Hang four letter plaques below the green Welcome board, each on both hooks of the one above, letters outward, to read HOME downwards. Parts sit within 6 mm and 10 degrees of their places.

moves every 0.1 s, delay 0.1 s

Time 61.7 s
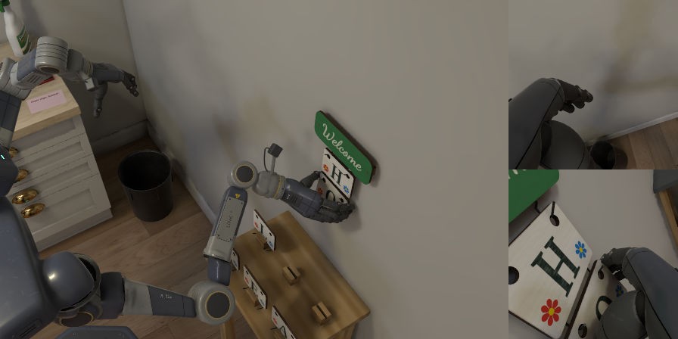C550 R546775464580535548551501414096t515489622i520610621m504609622r487609620l472605601e471794398 L407750517500600500428500430096t515512623i521394624m504394625r487393622l472396602e338746534

hold
hold
hold
Rt498505501i500494502r500497501
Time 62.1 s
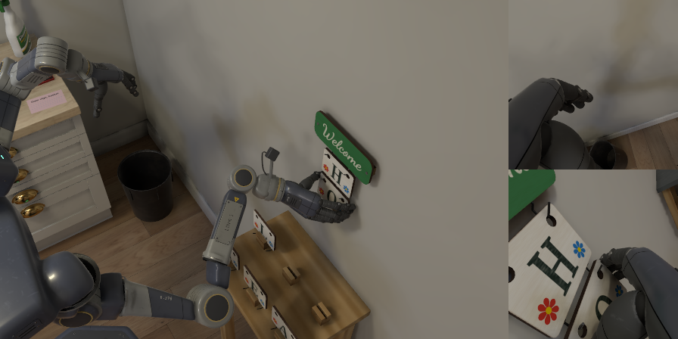C550 R547775464582530549551501414096t515489622i521611621m505609623r488610620l472605601e470795397 L407750517500600500428500430096t515512623i521394624m504394625r487393622l472396602e338746534

Rt499502500i500498501m500499500r500499500
Rt500499500i500501500m500501500r500501500l500501500
Rt500498499i500502499m500503499r500502499l500502498
Rt500498499i500501499r500502499
Rm500501499l500502499
hold
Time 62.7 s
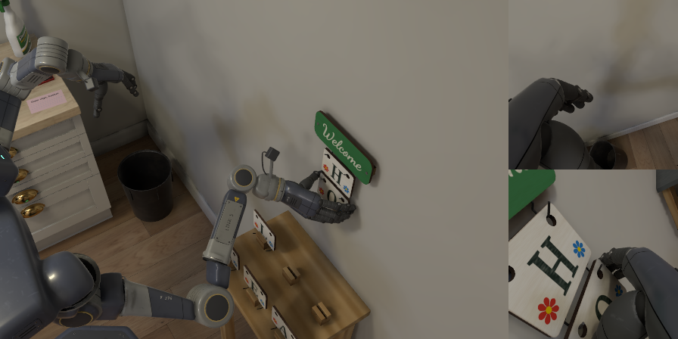C550 R547775464582531549551501414096t515486621i521613620m505612622r488611619l472606600e470795397 L407750517500600500428500430096t515512623i521394624m504394625r487393622l472396602e338746534

hold
Rt500498499i500504498m500504498r500503498l500502498
R498499498t498493497i500505497m500506497r500506496l500505496
R497499497t497492497i500504498l501505496
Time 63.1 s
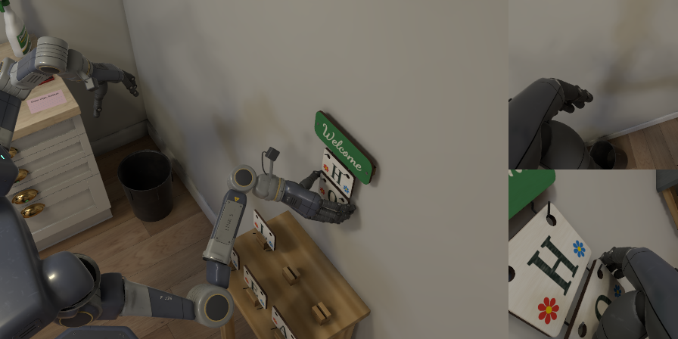C550 R547775464582531549551501414096t515486620i521614619m505612621r488613618l472608600e470795397 L407750517500600500428500430096t515512623i521394624m504394625r487393622l472396602e338746534

R497499497t497493497i500501499m499503498
Rr500502499l500504497
Rt499498499l499504497
Rt501499499m500501500
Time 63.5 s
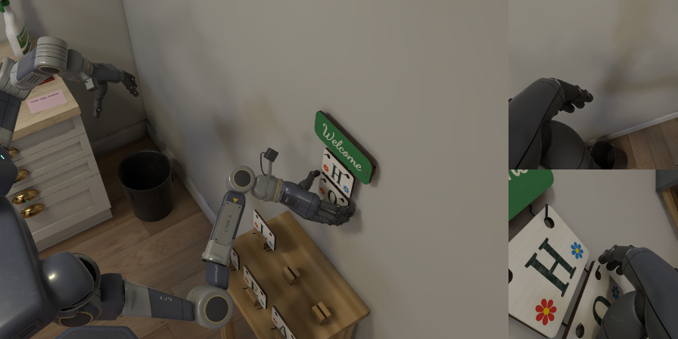C550 R546775463582530549552501414096t512477617i521617617m504618618r488618614l473612597e470796397 L407750517500600500428500430096t515512623i521394624m504394625r487393622l472396602e338746534

R498500499t503499499e501498498
R490500494e500501494
R482499488
R475502487
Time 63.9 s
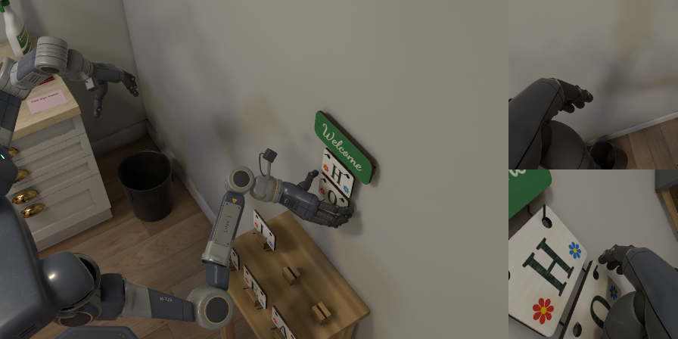C550 R544775463582530549551501414096t515476616i521617617m504619618r488619614l472615594e470796395 L407750517500600500428500430096t515512623i521394624m504394625r487393622l472396602e338746534

R469506488
R462513492500500501500e490517492
R457519496499500501500e489518494
R454523496499500501500e487519496
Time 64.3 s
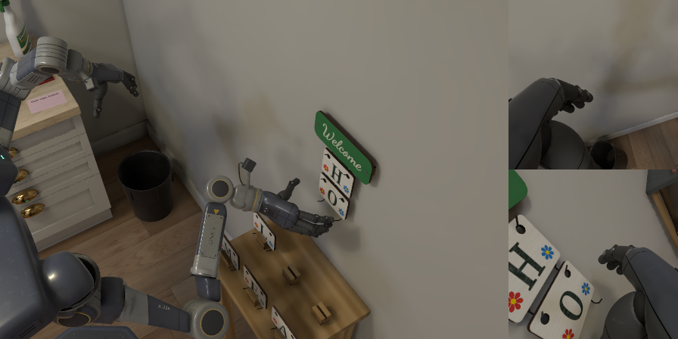C550 R531778458581531549552501414096t515476616i521617617m504619618r488619614l472615594e467803391 L407750517500600500428500430096t515512623i521394624m504394625r487393622l472396602e337746534

R453524497499499502500e480525500
R452523497499499502500e469534506
R452524497e460538509
R452524497499500501500e454536509
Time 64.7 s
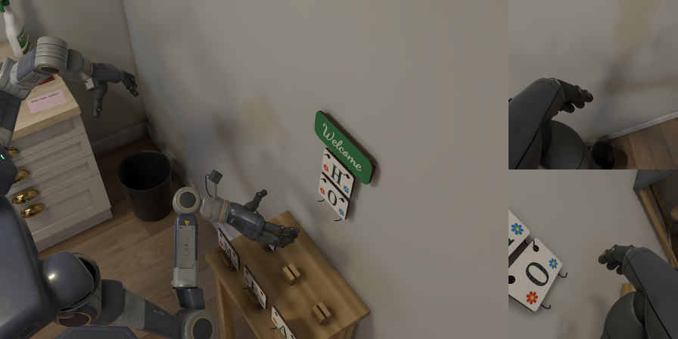C550 R510789456580534550553501415096t515476616i521617617m504619618r488619614l472615594e457815391 L407750517500600500428500430096t515512623i521394624m504394625r487393622l472396602e338746534

R452524497499500502500e451532507
R452524497499500502500e449528503
R453524497499499501500e449524499
R454524497499499501500e454518494
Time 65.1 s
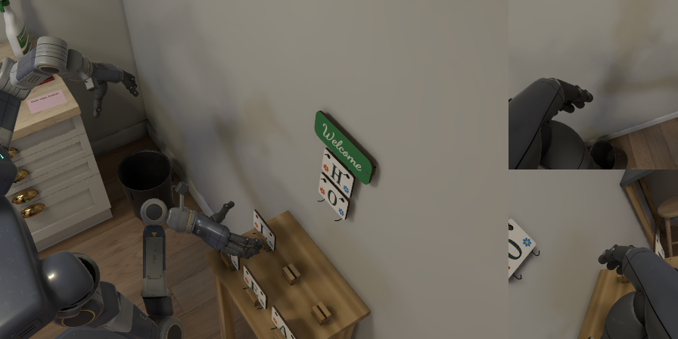C550 R489800455579536549553501415096t515476616i521617617m504619618r488619614l472615594e435829393 L407750517500600500428500430096t515512623i521394624m504394625r487393622l472396602e338746534

R457527497499500501500
R468535500499500501500
R482541504
R495535505
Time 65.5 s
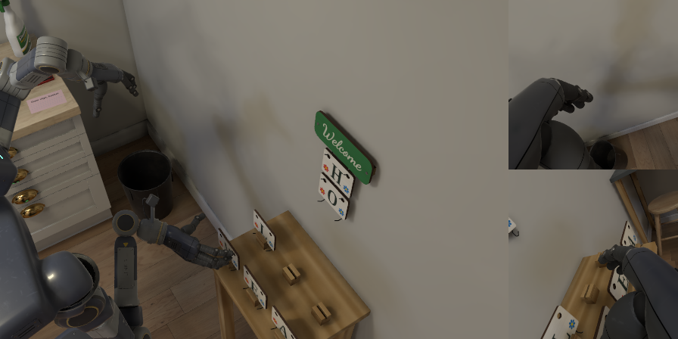C550 R471813455578539549553500415096t515476616i521617617m504619618r488619614l472615594e417835388 L407750517500600500428500430096t515512623i521394624m504394625r487393622l472396602e338746534

R503524504
R503512501
R501504499
R500500499
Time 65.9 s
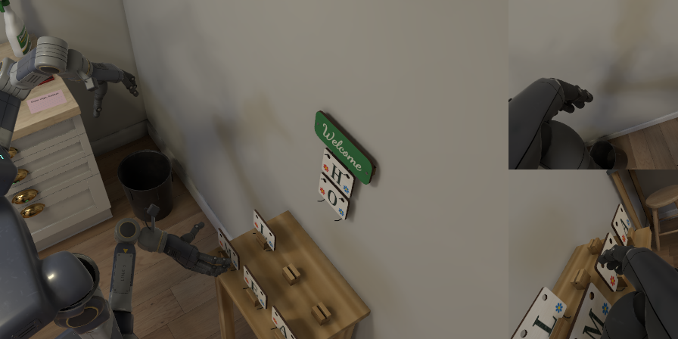C550 R470824457578539549553500415096t515476616i521617617m504619618r488619614l472615594e412836385 L407750517500600500428500430096t515512623i521394624m504394625r487393622l472396602e338746534

hold
hold
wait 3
R501499499
hold
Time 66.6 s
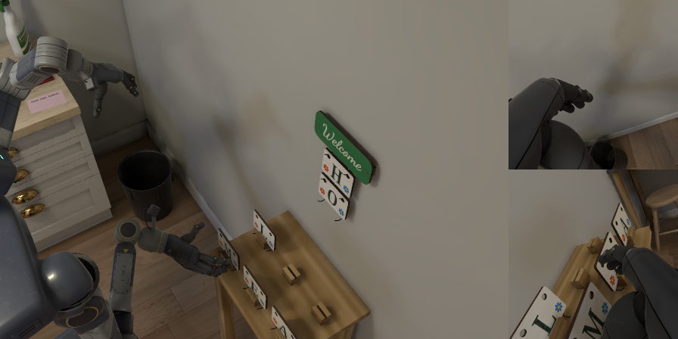C550 R470824457578539549553500416096t515476616i521617617m504619618r488619614l472615594e412836385 L407750517500600500428500430096t515512623i521394624m504394625r487393622l472396602e338746534

R500500499
hold
R502504501
R507510504
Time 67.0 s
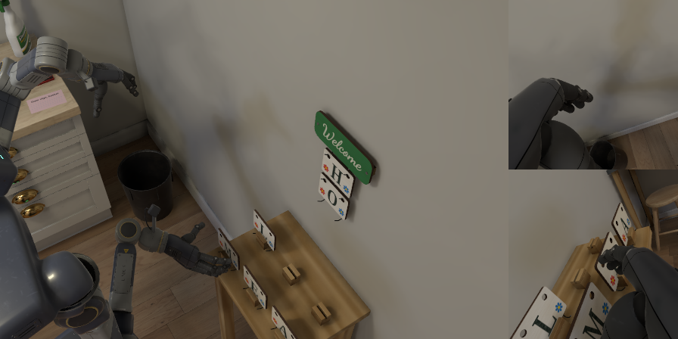C550 R470824457578539549554500416096t515476616i521617617m504619618r488619614l472615594e412836385 L407750517500600500428500430096t515512623i521394624m504394625r487393622l472396602e338746534

R514518508
R520524512
R520523512
R515517509
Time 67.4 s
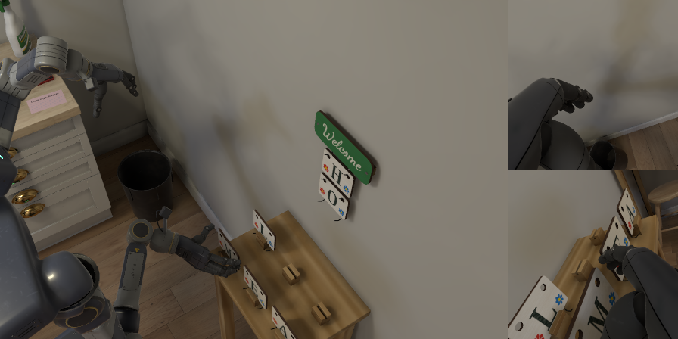C550 R478833461578539549553500415096t515476616i521617617m504619618r488619614l472615594e414836386 L407750517500600500428500430096t515512623i521394624m504394625r487393622l472396602e338746534

R509510505
hold
hold
R499499499t500501502i500496503m500495503r500496503l500496503
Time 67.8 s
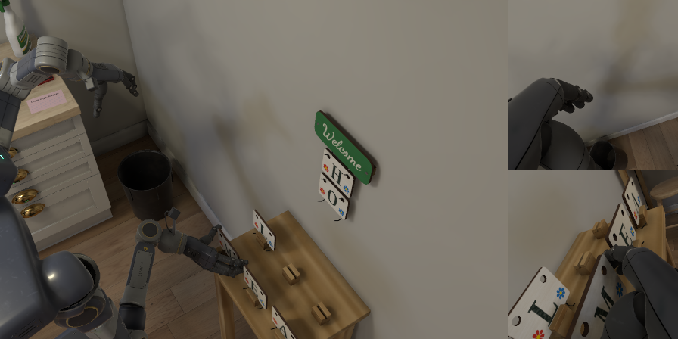C550 R481837464578539549553500415096t515476616i521617617m504619618r488619614l472615594e417836388 L407750517500600500428500430096t515512623i521394624m504394625r487393622l472396602e338746534

Rt500504503i499500500m500499500r500495503
Rt500506503i500497501m500498501
Rt500504502i500497502m500498502l500499501
Rt500503500i500496502m500497501
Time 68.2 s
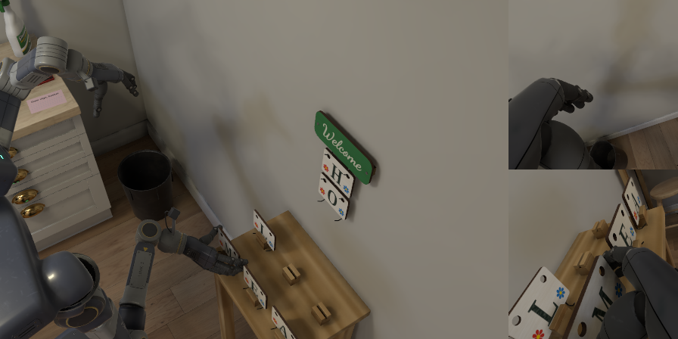C550 R481837464578539549553500415096t515480619i521615618m504616619r488614617l472611597e417836388 L407750517500600500428500430096t515512623i521394624m504394625r487393622l472396602e338746534

Rt500508502i500494503m500496501
Rt500499500i500499501m500499501
Rt500501501i500498501m500499501r500494504l500495504
Rt500506502i500495502m500497501
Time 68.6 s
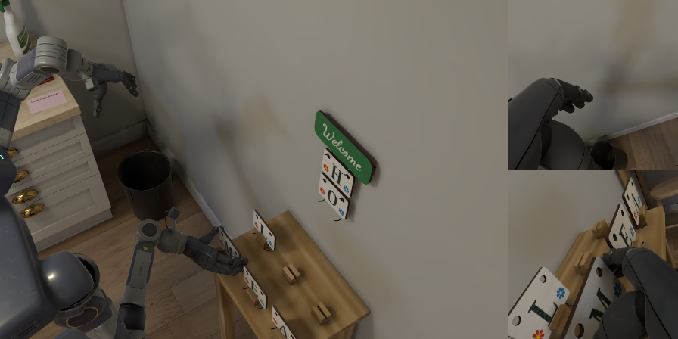C550 R481837464578539549553500415096t515483620i521612620m504613621r488614617l472611598e417836388 L407750517500600500428500430096t515512623i521394624m504394625r487393622l472396602e338746534

Rt500510503
hold
Rt500509502i500494502m500498500
Rt500509502i500493502
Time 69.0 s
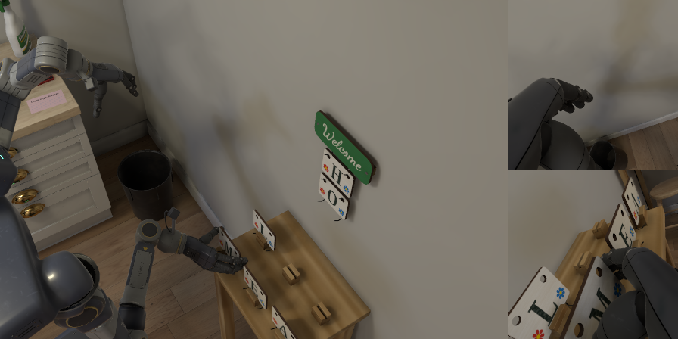C550 R481837464578539549553500415096t515486621i521611621m504610622r488609621l472606601e417836388 L407750517500600500428500430096t515512623i521394624m504394625r487393622l472396602e338746534

R499500498t500511503i500490504m500496502r500496501l500498501
Rt499509502i500489504r500494501
R498499497
R497499498t498510502m500499500r500496501
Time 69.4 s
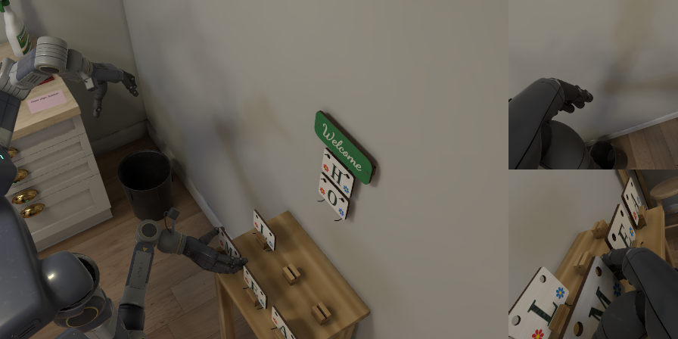C550 R480837464578539549554500416096t516487622i521611621m504607623r488608621l472604602e417836388 L407750517500600500428500430096t515512623i521394624m504394625r487393622l472396602e338746534

R498498498501500499500
R499496499
R499495499500500500500
R499496499
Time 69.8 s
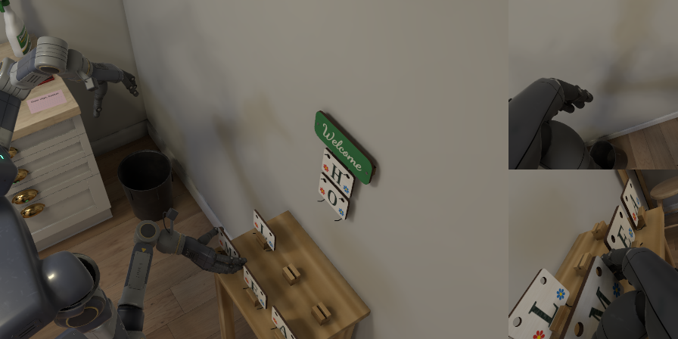C550 R480836463578538550554500416096t515487622i521611621m504607623r488608621l472604602e416836387 L407750517500600500428500430096t515512623i521394624m504394625r487393622l472396602e338746534

hold
R499498499
hold
hold
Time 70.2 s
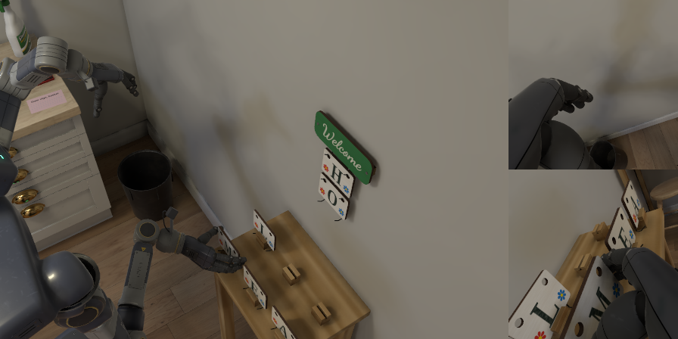C550 R480835463578538549553500415096t515487622i521611621m504608623r488608621l472604602e416836387 L407750517500600500428500430096t515512623i521394624m504394625r487393622l472396602e338746534

R500498499
R500495499
R500492499
R499488499t498509502i500489504
R499478499
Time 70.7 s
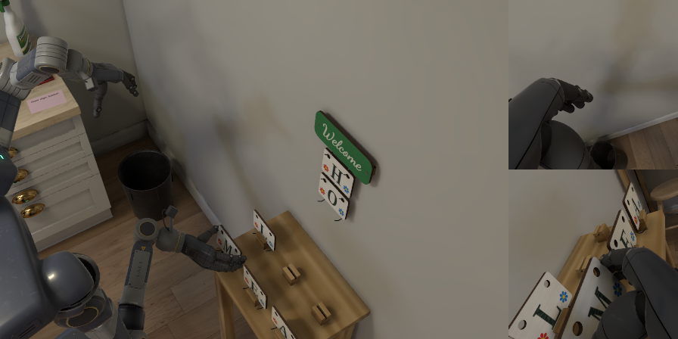C550 R480833463578538550554500416096t515488622i521610621m504608623r488609621l472604602e417836388 L407750517500600500428500430096t515512623i521394624m504394625r487393622l472396602e338746534

R500467499e517496509
R501457499e524493514
R504452499e522492519
R514453498499500501500e520491521
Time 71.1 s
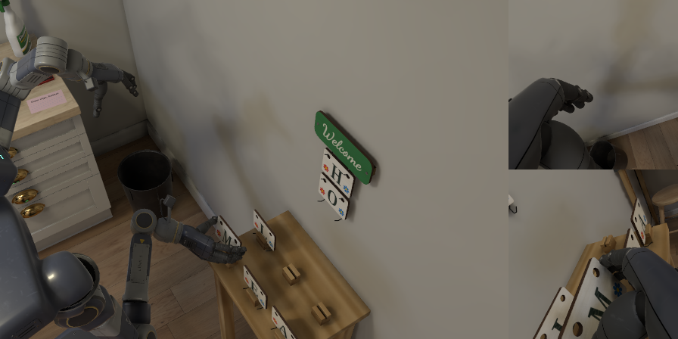C550 R480820463578538550554500416096t514487622i521610622m504608623r488609621l472604602e424834392 L407750517500600500428500430096t515512623i521394624m504394625r487393622l472396602e338746534

R526459497499500502500
R538472496499500503500
R547483494498500503500
R551488493498500503500i500491503r501495502
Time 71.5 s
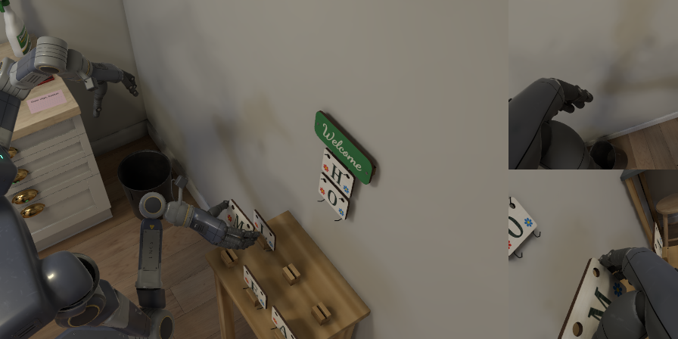C550 R491803462577542549554501416096t514487622i521610622m504608623r488609621l472604602e433829400 L407750517500600500428500430096t515512623i521394624m504394625r487393622l472396602e338746534

R551490494498500503500
R551490494498500504500
R551490494498501504500t500508502r500493502e527482504
R550490494498501503500e527480503
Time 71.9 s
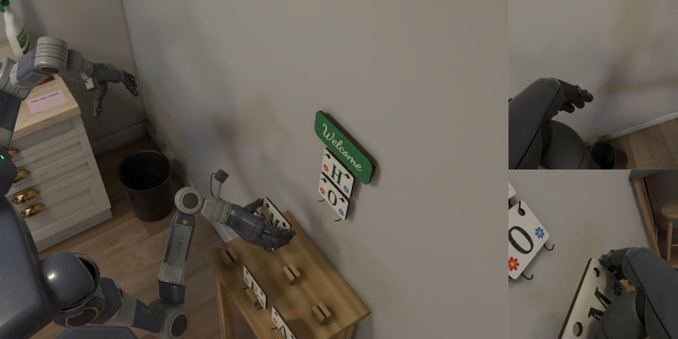C550 R514798460574548548554501416096t514487622i521610622m504608623r488609621l472604602e443823402 L407750517500600500428500430096t515512623i521394624m504394625r487393622l472396602e338746534

R547491494498500503500
R537493495498500503500
R525495496
R512497497
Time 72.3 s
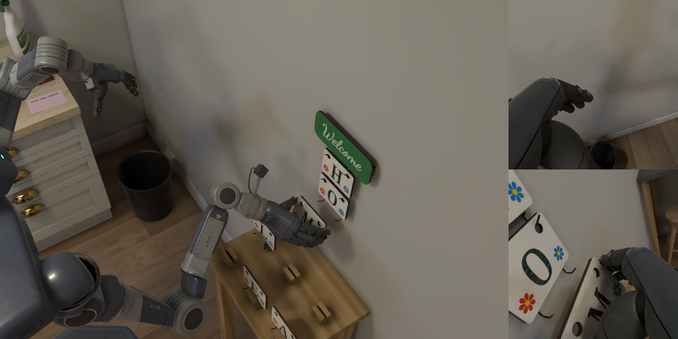C550 R534794458572553546553501415096t515486622i521610622m504608623r487608621l472604602e453815403 L407750517500600500428500430096t515512623i521394624m504394625r487393622l472396602e337746534

R502499498500500500500
R499500499
hold
Rt498509501r501493502
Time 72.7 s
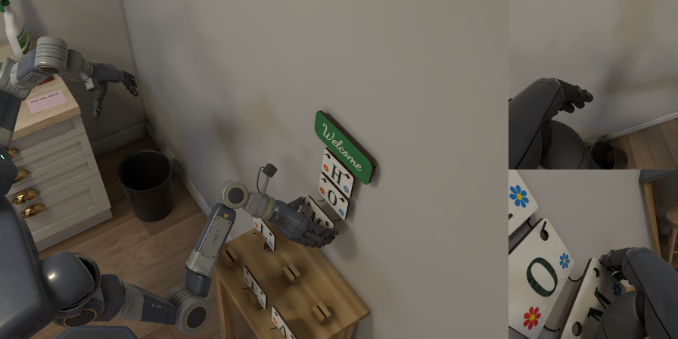C550 R537794458571553545553501415096t515486622i521610622m504608623r487608621l472604602e455814403 L407750517500600500428500430096t515512623i521394624m504394625r487393622l472396602e337746534

hold
hold
R498500500
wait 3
R502499501502501497500
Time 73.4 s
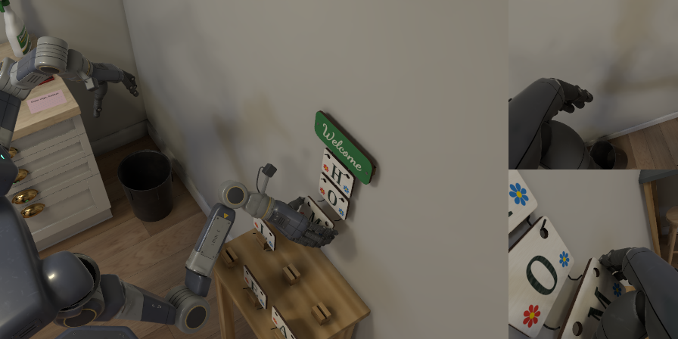C550 R537794458572553545553501415096t515488622i521610622m504608623r488608621l472604602e455814404 L407750517500600500428500430096t515512623i521394624m504394625r487393622l472396602e337746534

R505499502503502494500
R506501504503502492500
R507501505504502492500
R507503504504501494500
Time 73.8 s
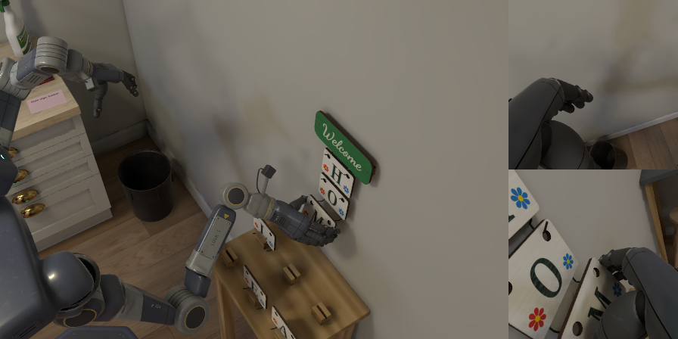C550 R539794459576546545551500414096t515488622i521610622m504608623r488608621l472604602e454815403 L407750517500600500428500430096t515512623i521394624m504394625r487393622l472396602e337746534

R507505504502501496500
R507506504501501497500
R506505504502500498500
R506505503502500498500
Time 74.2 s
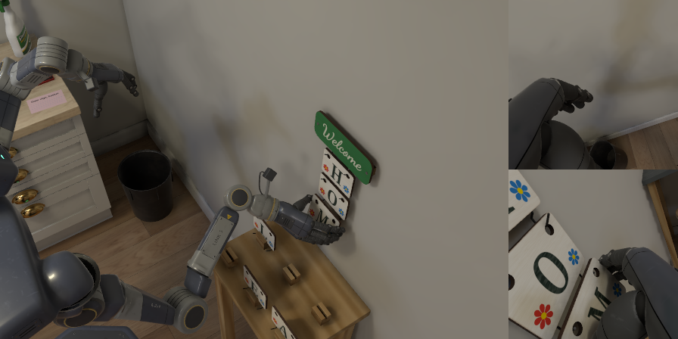C550 R543796461580539545550499413096t515488622i521610622m504608623r488608621l472604602e453815404 L407750517500600500428500430096t515512623i521394624m504394625r487393622l472396602e337746534

R506505503502500497500t497507501m500497501r501492502
R504504502502500496500
R502503502503500495500
R501502501503500495500
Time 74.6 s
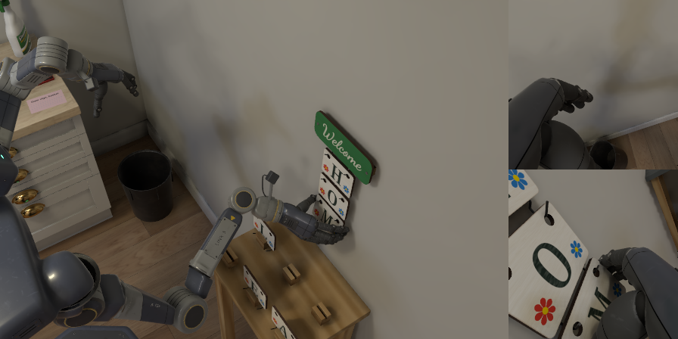C550 R546798463582534547550500413096t515488622i521610622m504608623r488608621l472604602e453816404 L407750517500600500428500430096t515512623i521394624m504394625r487393622l472396602e337746534

R501502500503499495500
hold
hold
hold
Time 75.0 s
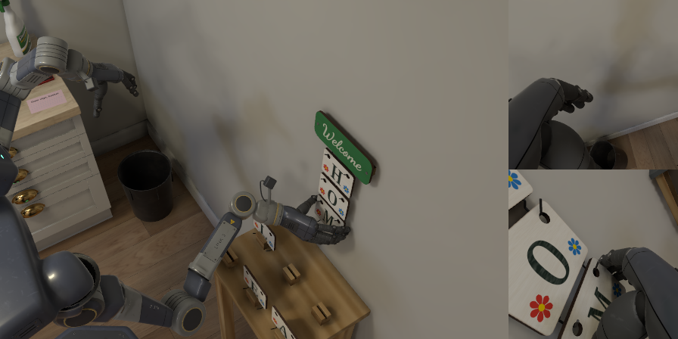C550 R547799464583526549550500414096t515487621i521610622m504608624r488608622l472604602e452817403 L407750517500600500428500430096t515512623i521394624m504394625r487393622l472396602e337746534

hold
hold
hold
R500499499
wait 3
Rt499503501i500496502m500499500r500496501
Rt501500500i500500501m500500501r500500501
Rt500499499i500501499m500502499r500502499l500502499
Rt500498498i500502498m500503498r500503498l500503498
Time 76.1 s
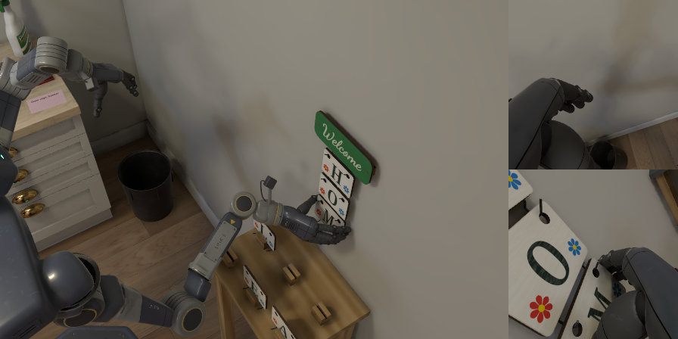C550 R547799464583527549550500414096t515486621i521611622m504608624r488608622l472604602e452817403 L407750517500600500428500430096t515512623i521394624m504394625r487393622l472396602e337746534

Ri500503498
hold
R499499499i500506496
Ri500505497m500502499r500503499l500503498
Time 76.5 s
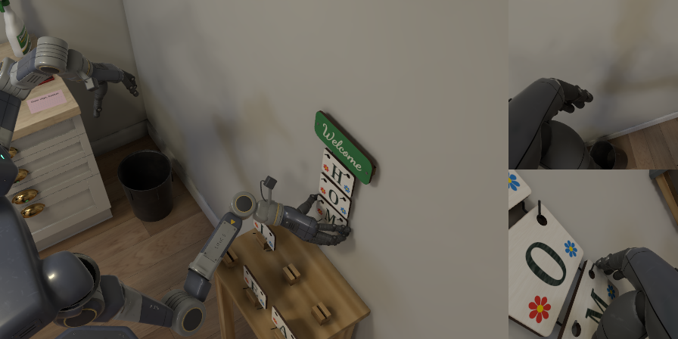C550 R547799464583527548550500414096t515484619i521611622m504611622r488611620l472607600e452817403 L407750517500600500428500430096t515512623i521394624m504394625r487393622l472396602e337746534

R498499498t500495499i500508495m500506497r500508495l500507495
R497499497t499493498i500508495m500507497l500507494
R497499498t499493497i500508494l500505496
Ri500505496l500503498
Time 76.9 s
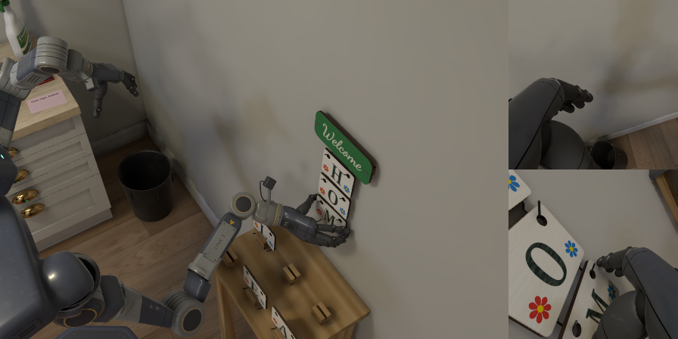C550 R547799463583527549550500414096t515480618i521615620m504616619r488617616l472613596e451817402 L407750517500600500428500430096t515512623i521394624m504394625r487393622l472396602e337746534

R498500499i500503497m500501499
R499500499t501499499i500499499
Ri500498500
R495499496
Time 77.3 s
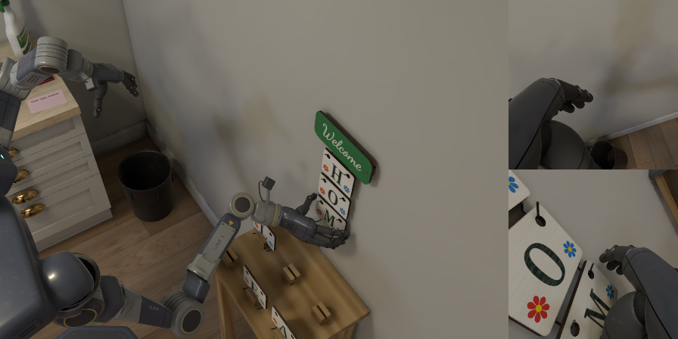C550 R546799463583527549550500414096t514476616i521619616m504618618r488619615l472615595e451818402 L407750517500600500428500430096t515512623i521394624m504394625r487393622l472396602e337746534

R487499491
R480500487e491510489
R475501484e488512487
R470503481500500501500
